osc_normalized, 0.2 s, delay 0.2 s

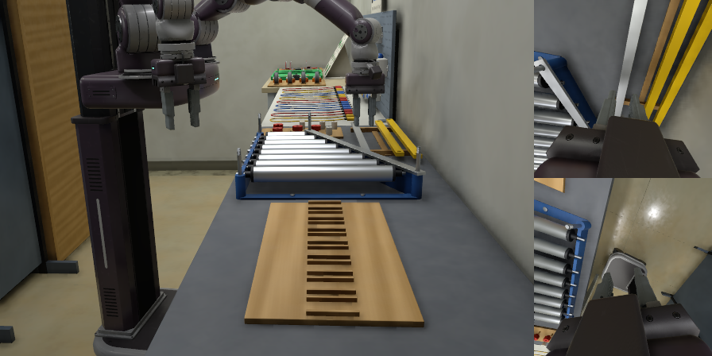R 220 -391 147, 0 0 -100, -79 -61 0, 40. L 566 -2 80, 0 0 -100, 99 12 0, 26. Base. Camera 598 -1358 325, -20 94 -28, 98 20 -3

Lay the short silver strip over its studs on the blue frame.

[0.000, 0.000, 0.000, 0.000, 0.000, 0.000, 0.15, -0.025, 0.188, -0.048, 0.000, 0.000, 0.000, 0.44, 0.000, 0.000, 0.000]
